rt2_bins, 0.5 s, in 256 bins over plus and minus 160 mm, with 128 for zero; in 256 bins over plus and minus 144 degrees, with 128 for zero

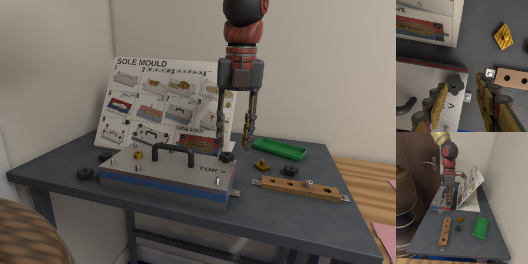R 546 -229 111, 1 -1 -100, 15 -99 1, 44. Camera 17 -252 320, 92 19 -35, 21 -98 3

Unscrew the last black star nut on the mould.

0 124 137 129 128 128 119 170
